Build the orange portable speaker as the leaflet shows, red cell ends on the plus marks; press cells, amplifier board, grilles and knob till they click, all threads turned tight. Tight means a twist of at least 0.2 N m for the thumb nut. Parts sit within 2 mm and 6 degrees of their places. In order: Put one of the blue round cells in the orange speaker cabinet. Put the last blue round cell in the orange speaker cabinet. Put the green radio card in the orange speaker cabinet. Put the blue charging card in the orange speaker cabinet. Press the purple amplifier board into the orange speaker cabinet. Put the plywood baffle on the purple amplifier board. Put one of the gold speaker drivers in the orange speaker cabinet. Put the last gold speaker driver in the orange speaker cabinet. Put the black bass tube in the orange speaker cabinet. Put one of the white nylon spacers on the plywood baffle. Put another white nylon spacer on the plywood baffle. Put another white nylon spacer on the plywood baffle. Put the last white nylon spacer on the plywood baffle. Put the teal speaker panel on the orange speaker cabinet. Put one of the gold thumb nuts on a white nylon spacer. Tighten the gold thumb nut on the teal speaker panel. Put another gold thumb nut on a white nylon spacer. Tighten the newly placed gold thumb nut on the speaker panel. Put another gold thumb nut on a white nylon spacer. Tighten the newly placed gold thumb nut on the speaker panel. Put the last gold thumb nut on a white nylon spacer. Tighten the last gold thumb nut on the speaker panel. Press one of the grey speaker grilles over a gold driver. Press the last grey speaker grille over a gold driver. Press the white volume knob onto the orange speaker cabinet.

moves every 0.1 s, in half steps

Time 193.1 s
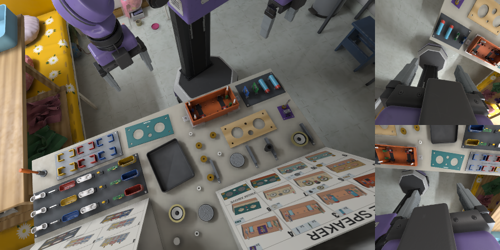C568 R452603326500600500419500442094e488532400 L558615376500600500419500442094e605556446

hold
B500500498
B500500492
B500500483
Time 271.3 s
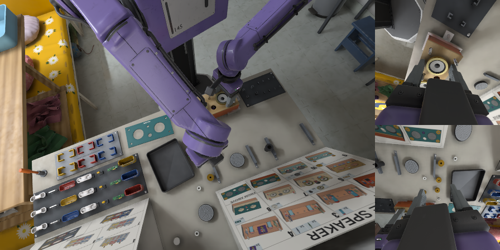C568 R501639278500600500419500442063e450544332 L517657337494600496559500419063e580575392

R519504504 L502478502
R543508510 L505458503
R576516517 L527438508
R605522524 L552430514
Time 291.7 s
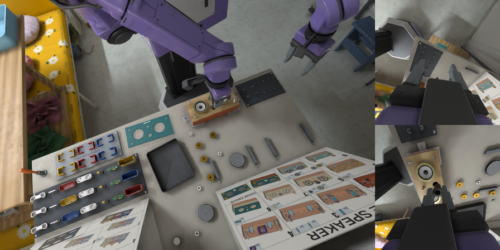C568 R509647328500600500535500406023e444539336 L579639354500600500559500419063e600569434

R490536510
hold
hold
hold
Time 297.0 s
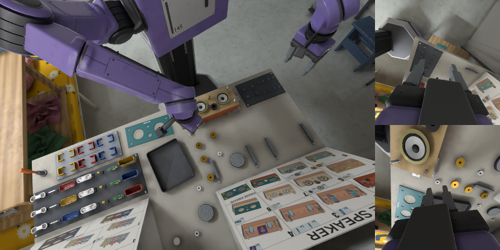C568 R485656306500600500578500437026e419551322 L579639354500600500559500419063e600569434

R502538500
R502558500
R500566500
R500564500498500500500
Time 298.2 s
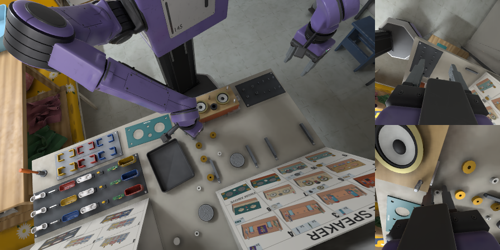C568 R485670306500600500578500437013e427556317 L579639354500600500559500419063e600569434

hold
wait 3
R500480500
R500460500
R500426500e458476523
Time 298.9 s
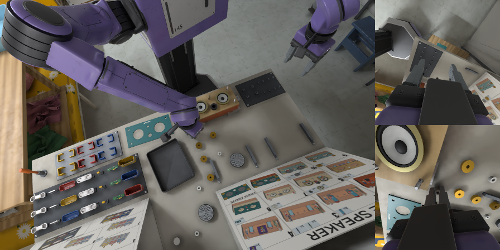C568 R485668306500600500578500437012e426555318 L579639354500600500559500419063e600569434

R500400502
R502390509500498500500
R506392518502492500500
R514412536502478500500
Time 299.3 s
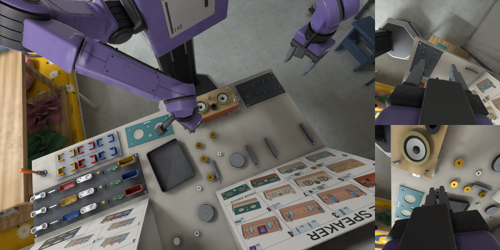C568 R486653307501600499578499438012e418550324 L579639354500600500559500419063e600569434

R522434554502464500500
R526472565500460502500
R526504564500462500500
R518528547
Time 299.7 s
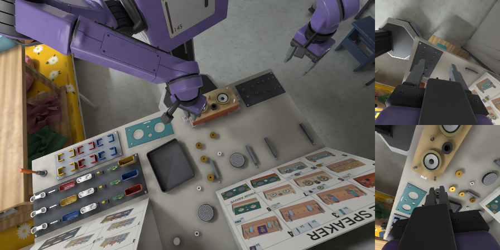C568 R489646316500600499588500453012e418547326 L579639354500600500559500419063e600569434

R510536527502486500500
R504528511
Re507508489
hold
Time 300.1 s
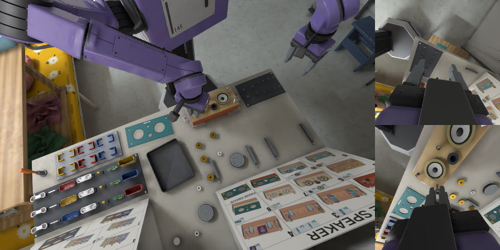C568 R490650319500600500591500459012e422548325 L579639354500600500559500419063e600569434

hold
hold
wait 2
R500502500
R500506500
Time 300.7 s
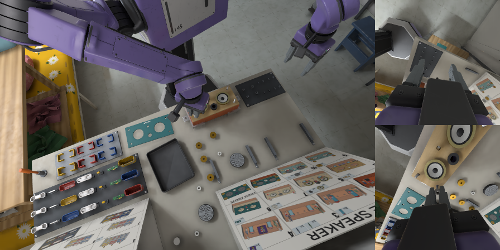C568 R490650319500600500591500459012e421548324 L579639354500600500559500419063e600569434

R500510500498500498500
R500512500
R500514502
R500514500500500500500
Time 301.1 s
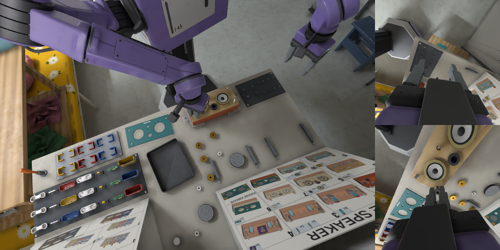C568 R490652319501600500591499459012e422549324 L579639354500600500559500419063e600569434

R500516500
R500516500
R500516500
R500516500
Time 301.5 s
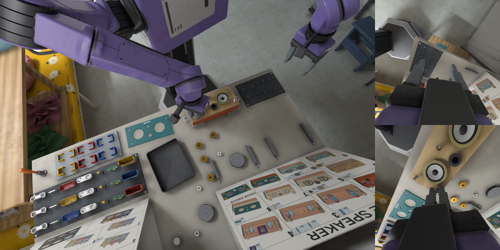C568 R490655319500600500591500459012e423549323 L579639354500600500559500419063e600569434

R500514500
R500514500
R500512500
hold
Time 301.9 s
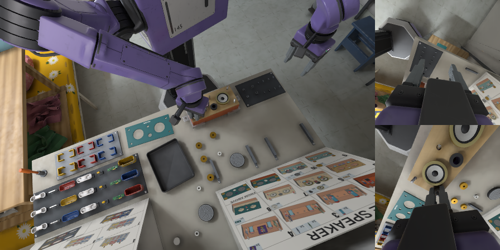C568 R490657319500600500591500459012e424550322 L579639354500600500559500419063e600569434

R500504500
hold
hold
R500500500500500500510
R500500500500500500507
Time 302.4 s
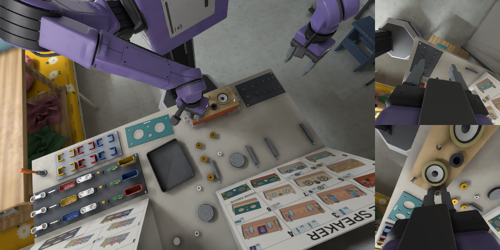C568 R490657319500600500591500459022e425550322 L579639354500600500559500419063e600569434

hold
hold
R500496500
R500478500
R502456498
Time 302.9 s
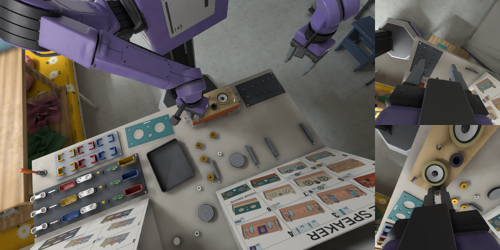C568 R490657319500600500591500459019e424550322 L579639354500600500559500419063e600569434

R509434486
R519426471500506500500
R528444459500540500500e507484516
R532472452500578500500e537480517
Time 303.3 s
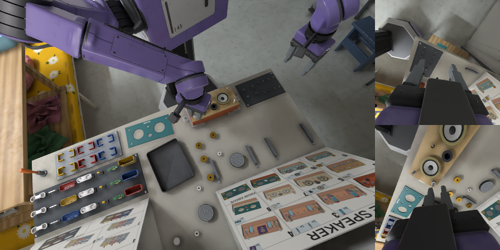C568 R493647315501600500589499454019e422547325 L579639354500600500559500419063e600569434

R541500438500610500500e569482512
R551518421500628500507
R560530409500636500500
R563534404500638500500
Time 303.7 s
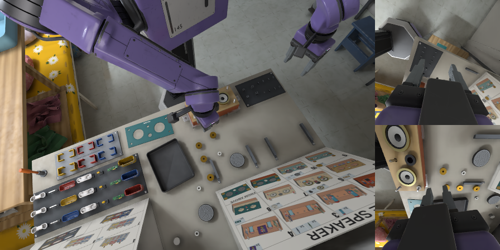C568 R500648305500600500545500411026e434545326 L579639354500600500559500419063e600569434

R560534409498638500500
R553532420498632500500
R546538433498606500500
R538548443498574500500
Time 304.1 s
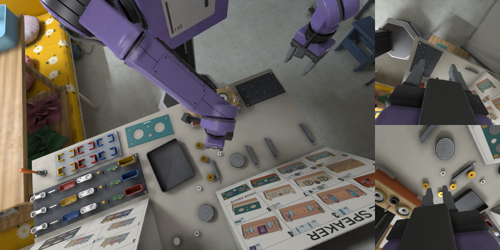C568 R508653292499600500476500403026e451548326 L579639354500600500559500419063e600569434

R528554459498542498500
R516552475
R507536489
hold
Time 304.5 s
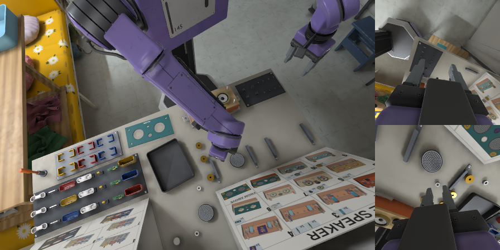C568 R512661286500600500459500409026e457554324 L579639354500600500559500419063e600569434

hold
hold
hold
hold
hold
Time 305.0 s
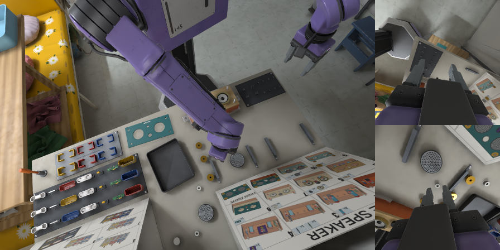C568 R512662286500600500459500409026e458555324 L579639354500600500559500419063e600569434

R500518500
R500536500
R500548500
R498548500e510528484
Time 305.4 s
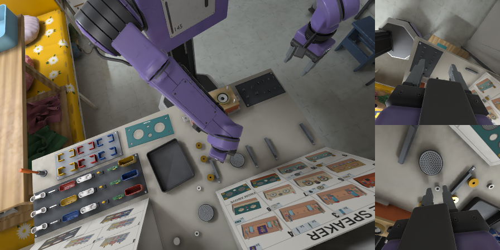C568 R512667286500600500459500409026e459557323 L579639354500600500559500419063e600569434

R500534500
hold
R500506500
hold
hold
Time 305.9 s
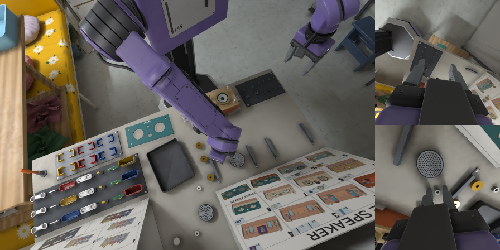C568 R512670286500600500459500409026e460559321 L579639354500600500559500419063e600569434

R500500500500500500474
hold
hold
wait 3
R500482500
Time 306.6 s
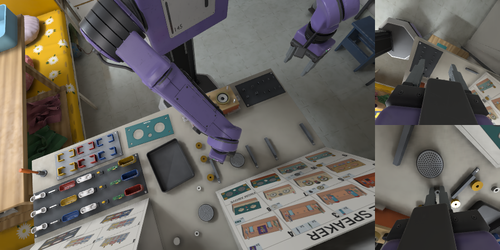C568 R512670286500600500459500409013e460559321 L579639354500600500559500419063e600569434

R498460502
R494430507
R489408520
R476406542
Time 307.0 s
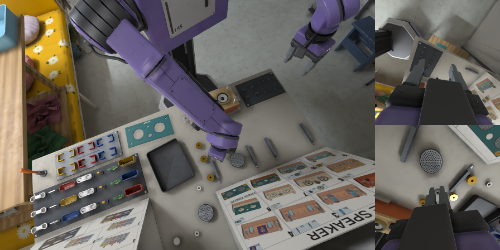C568 R511662287500600499459500409013e457554324 L579639354500600500559500419063e600569434

R462416565
R449434587
R442446602
R438454611
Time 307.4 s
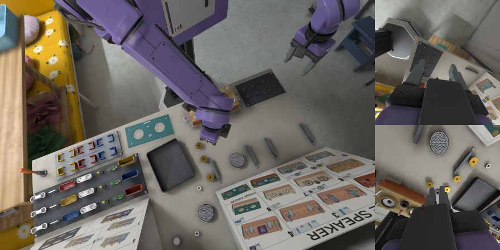C568 R505650298501600499459499409013e449542333 L579639354500600500559500419063e600569434

R435456614e432440571
R434458616e428446574
R432460616
R435468614502498502500
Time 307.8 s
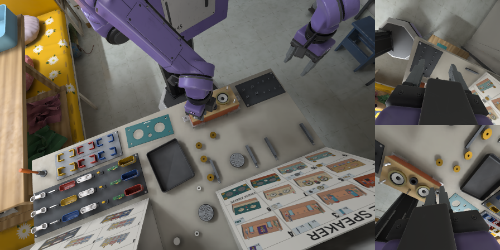C568 R495643316501600499459499409013e438533345 L579639354500600500559500419063e600569434

R439482607e412484533
R449514589e436500502
R462544565e471508481
R477558540e510508482
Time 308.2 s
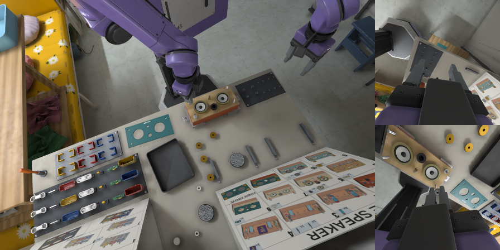C568 R487643331500600499459499409013e428531349 L579639354500600500559500419063e600569434

R489554522e526506483
R495534511e523504489
Re513502495
R498506502
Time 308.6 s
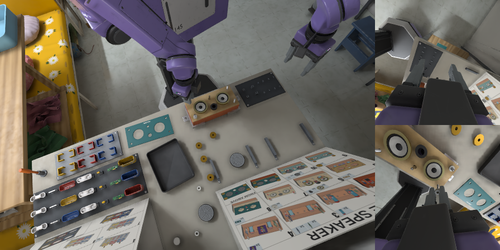C568 R485650333499600500459499409013e432532347 L579639354500600500559500419063e600569434

hold
hold
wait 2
R500502500
R498506498
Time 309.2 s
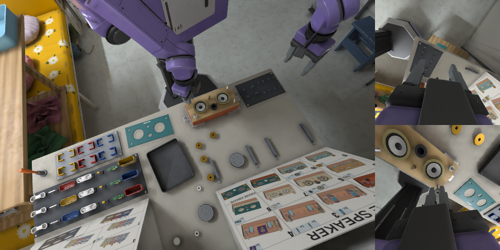C568 R485650333500600500459499409013e432532347 L579639354500600500559500419063e600569434

R498510498
R498512498
R500514500
R500516500
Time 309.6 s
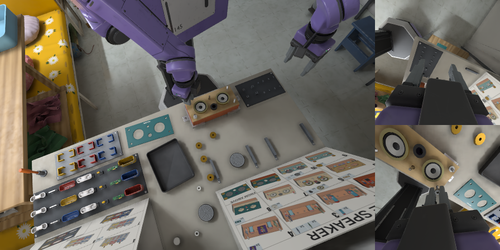C568 R485652333500600500459500409013e433532346 L579639354500600500559500419063e600569434

R500516500
R500516500
R500516500500500498500
R500516500
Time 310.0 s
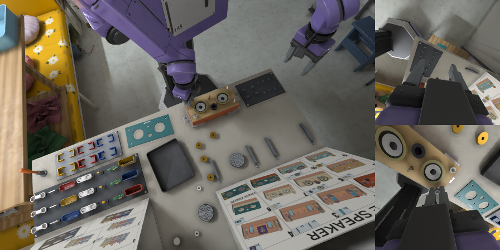C568 R485654333500600500459500409013e436533345 L579639354500600500559500419063e600569434

R500516500
R500516500
R500512500
hold
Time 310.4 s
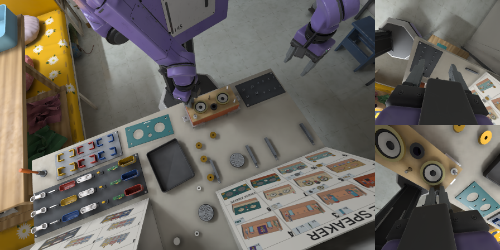C568 R485657333500600500459500409013e438533344 L579639354500600500559500419063e600569434

hold
hold
hold
R500500500500500500510
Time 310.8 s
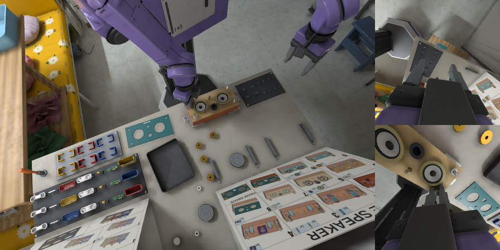C568 R485657333500600500459500409018e438533344 L579639354500600500559500419063e600569434

R500500500500500500506
hold
hold
R500488500
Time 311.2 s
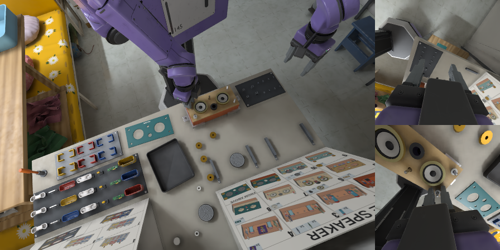C568 R485657333500600500459500409019e438533344 L579639354500600500559500419063e600569434

R500466502
R500442492
R501422478
R505426450
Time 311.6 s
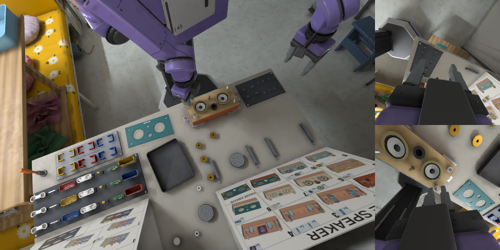C568 R485648331501600500459500409019e431532346 L579639354500600500559500419063e600569434

R508450420
R511480392
R513504372e509536432
R514516360500502502507
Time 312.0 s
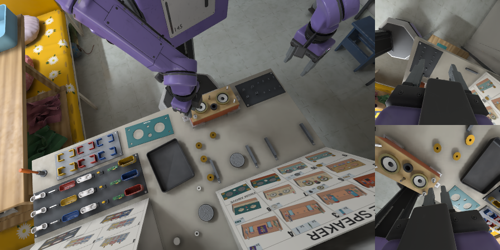C568 R487645315500600500459501409020e427534341 L579639354500600500559500419063e600569434

R513522355
R512524351
R512526351
R512526351
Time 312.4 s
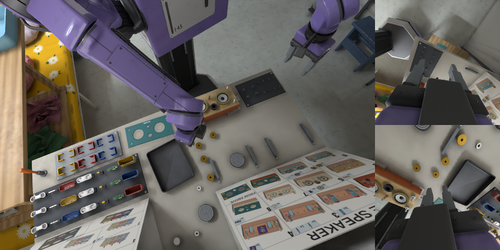C568 R489648292500600501459501409026e431542329 L579639354500600500559500419063e600569434

R514526351
R514524351e528576433
R515524356
R512532367
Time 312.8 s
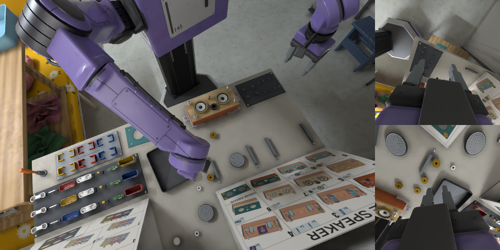C568 R491652269499600501459500409026e436553319 L579639354500600500559500419063e600569434

R511544388
R507552415
R506554448
R504544474
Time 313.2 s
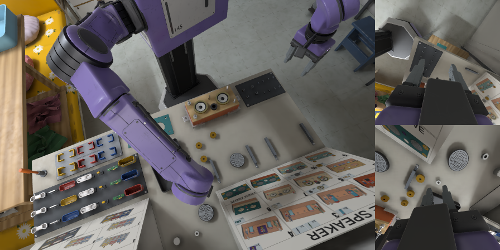C568 R492659257499600501459500409026e442565312 L579639354500600500559500419063e600569434

R502528490
hold
hold
hold
hold
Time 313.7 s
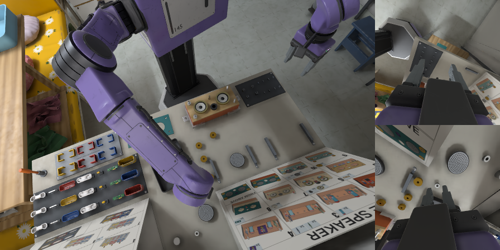C568 R492662256500600500459500409026e443567311 L579639354500600500559500419063e600569434

hold
hold
R500518500
R500536500500500498500
R500548500
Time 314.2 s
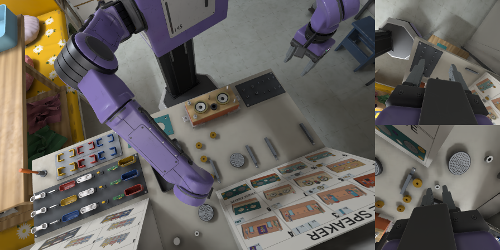C568 R492665256500600500459500409026e443568311 L579639354500600500559500419063e600569434

R500548500
R500534500500500500500
hold
hold
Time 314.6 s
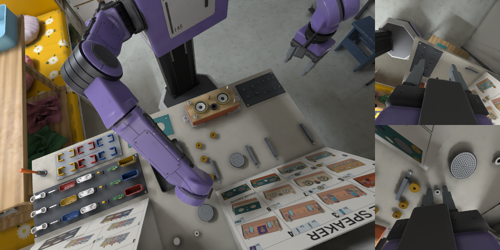C568 R492670256500600500459500409026e444571309 L579639354500600500559500419063e600569434

hold
hold
R500500502500500500474
hold
hold
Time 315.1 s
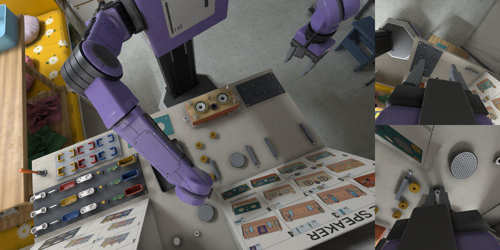C568 R492670256500600500459500409013e444571309 L579639354500600500559500419063e600569434

R500500500
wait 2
R502478502
R505454507
R514430528
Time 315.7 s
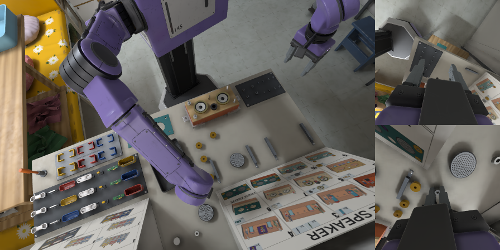C568 R492668256500600500459500409012e444570310 L579639354500600500559500419063e600569434

R524420555
R538430585
R549448610e503432542
R555462626
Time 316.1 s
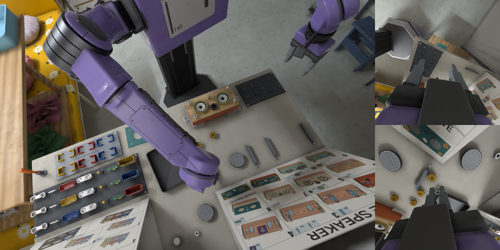C568 R497657267500600499459500409012e443559316 L579639354500600500559500419063e600569434

R559470635
R561472637
R562472639
R562472639
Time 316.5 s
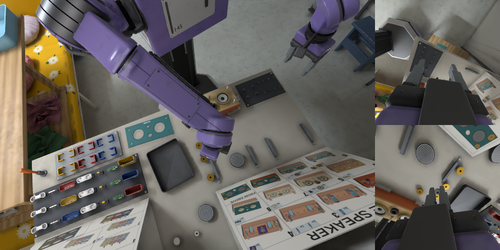C568 R507652287500600499459500409012e447550324 L579639354500600500559500419063e600569434

R562474639
R560474639e534464557
R560474639
R561474637
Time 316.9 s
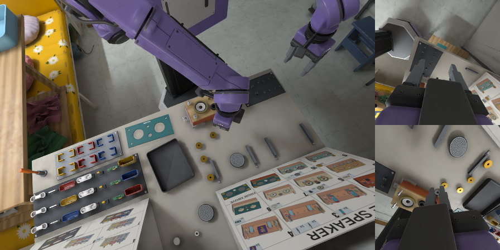C568 R517648309500600499459500409012e453544333 L579639354500600500559500419063e600569434

R560476633
R553488619
R545504599
R529524568
